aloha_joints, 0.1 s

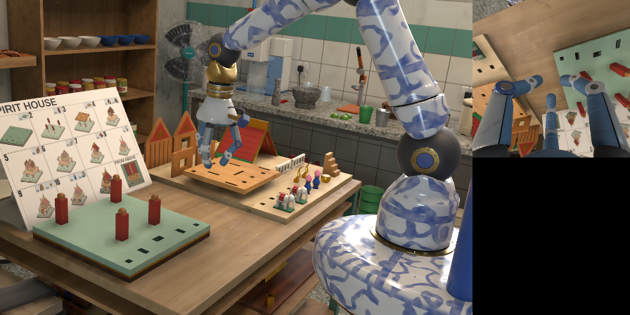R joints -7 24 -5 102 4 53 -43, 518 25 184, 3 1 -100, 73 68 3, 32, tips 0 -24 147, 21 12 146, -21 12 146. Torso joints 592. Base. Camera -112 963 555, 49 -82 -30, -84 -54 8
[-0.120, 0.412, -0.091, 1.786, 0.063, 0.916, -0.753, 0.23, 0.000, -0.024, 0.147, 0.021, 0.012, 0.146, -0.021, 0.012, 0.146, 0.592, 0.000, 0.000, 0.000]

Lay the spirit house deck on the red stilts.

[-0.121, 0.413, -0.091, 1.785, 0.062, 0.917, -0.752, 0.23, 0.000, -0.024, 0.147, 0.021, 0.012, 0.146, -0.021, 0.012, 0.146, 0.592, -0.025, -0.030, 0.000]
